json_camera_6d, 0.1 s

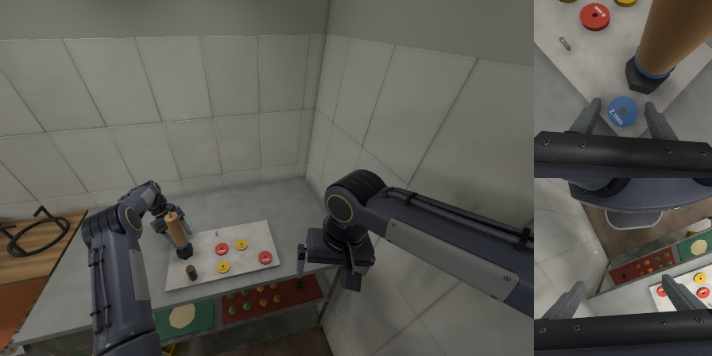R 132 204 449, 0 79 62, -100 -5 6, 110. L -340 241 834, 44 85 29, -57 51 -64, 63. Base. Camera 1559, 0 -79 -62
{"right": {"position": [0.132, 0.204, 0.449], "rotation": [-0.078, 0.614, -0.785, -0.997, -0.047, 0.062], "gripper": 0.110}, "left": {"position": [-0.340, 0.241, 0.834], "rotation": [0.697, -0.118, -0.707, -0.566, 0.515, -0.644], "gripper": 0.063}, "base": [0.000, 0.000, 0.000]}

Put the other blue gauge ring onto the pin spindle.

{"right": {"position": [0.132, 0.204, 0.449], "rotation": [-0.078, 0.615, -0.785, -0.997, -0.048, 0.062], "gripper": 0.110}, "left": {"position": [-0.340, 0.241, 0.834], "rotation": [0.704, -0.122, -0.700, -0.561, 0.509, -0.653], "gripper": 0.025}, "base": [0.000, 0.000, 0.000]}
